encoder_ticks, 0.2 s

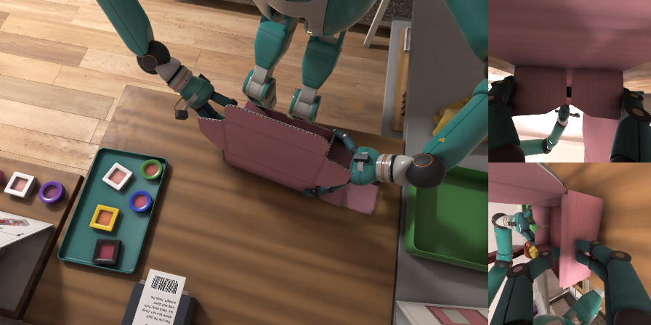R joints 113 49 -126 101 -138 -22 30, 460 17 66, 0 83 -56, 16 -55 -82, 22, tips 0 -22 146, 12 17 145, -12 17 145. L joints 30 63 -21 93 -62 66 10, 448 239 33, 7 -83 -56, 100 9 0, 126, tips 0 81 141, 12 -83 141, -12 -86 138. Torso joints 442. Base. Camera 822 241 817, -34 -19 -92, -46 89 -1
3328,2606,612,3199,475,1802,2389,22,0,-22,146,12,17,145,-12,17,145,2395,2767,1815,3103,1344,2796,2161,126,0,81,141,12,-83,141,-12,-86,138,442,0,0,2048

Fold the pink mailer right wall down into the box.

3282,2617,642,3181,478,1770,2361,7,0,-14,144,12,17,145,-12,16,145,2398,2764,1811,3105,1342,2793,2165,126,0,63,148,12,-60,149,-12,-80,141,442,0,0,2048
